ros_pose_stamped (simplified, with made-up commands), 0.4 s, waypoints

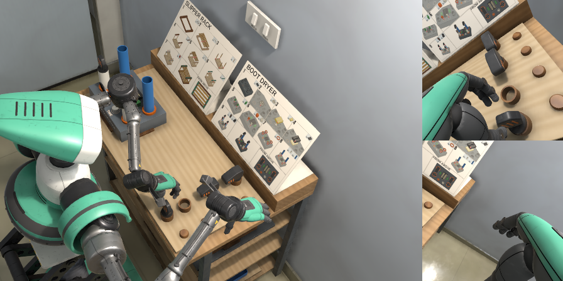R 431 -412 1105, 0 0 -100, 100 0 0, 96, tips 15 -12 123, 21 106 124, 4 106 125, -13 107 122, -28 104 102. L 341 -112 896, 0 0 -100, -99 -14 0, 41, tips 15 -19 124, 24 -74 125, 7 -75 125, -10 -40 66, -21 -39 59. Base. Camera -104 -943 2378, 38 51 -77, 84 -54 5
right_pose: {position: {x: 0.4311, y: -0.4118, z: 1.1047}, orientation: {x: -0.707, y: -0.707, z: 0.002, w: 0.001}}
right_gripper: {position: 0.0960}
right_thumb: {thumb_x: 0.0149, thumb_y: -0.0120, thumb_z: 0.1231}
right_index: {index_x: 0.0211, index_y: 0.1056, index_z: 0.1242}
right_middle: {middle_x: 0.0040, middle_y: 0.1063, middle_z: 0.1253}
right_ring: {ring_x: -0.0125, ring_y: 0.1067, ring_z: 0.1216}
right_little: {little_x: -0.0282, little_y: 0.1044, little_z: 0.1022}
left_pose: {position: {x: 0.3408, y: -0.1118, z: 0.8961}, orientation: {x: 0.756, y: -0.655, z: -0.001, w: 0.000}}
left_gripper: {position: 0.0410}
left_thumb: {thumb_x: 0.0149, thumb_y: -0.0185, thumb_z: 0.1241}
left_index: {index_x: 0.0238, index_y: -0.0742, index_z: 0.1251}
left_middle: {middle_x: 0.0068, middle_y: -0.0749, middle_z: 0.1255}
left_ring: {ring_x: -0.0099, ring_y: -0.0400, ring_z: 0.0659}
left_little: {little_x: -0.0210, little_y: -0.0391, little_z: 0.0594}
base: {forward: 0.0000, left: 0.0000, turn_left: 0.000}

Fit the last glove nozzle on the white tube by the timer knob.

right_pose: {position: {x: 0.4312, y: -0.4116, z: 1.1049}, orientation: {x: -0.707, y: -0.707, z: 0.000, w: 0.000}}
left_pose: {position: {x: 0.3408, y: -0.1107, z: 0.8839}, orientation: {x: 0.713, y: -0.702, z: 0.001, w: 0.000}}
left_gripper: {position: 0.0311}
left_thumb: {thumb_x: 0.0149, thumb_y: -0.0235, thumb_z: 0.1241}
left_index: {index_x: 0.0238, index_y: -0.0702, index_z: 0.1251}
left_middle: {middle_x: 0.0068, middle_y: -0.0699, middle_z: 0.1255}
left_ring: {ring_x: -0.0100, ring_y: -0.0392, ring_z: 0.0655}
left_little: {little_x: -0.0211, little_y: -0.0391, little_z: 0.0588}
base: {forward: 0.0001, left: -0.0002, turn_left: 0.000}
